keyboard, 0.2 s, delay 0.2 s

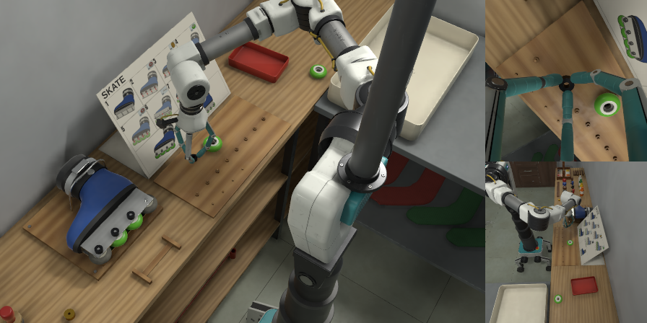R -82 1378 1055, 0 100 0, 15 1 99, 16, tips 0 -12 198, 12 7 199, -13 10 199. Base. Camera 1487, 3 80 60, 100 -4 0

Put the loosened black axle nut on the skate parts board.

> f29 e15 x15
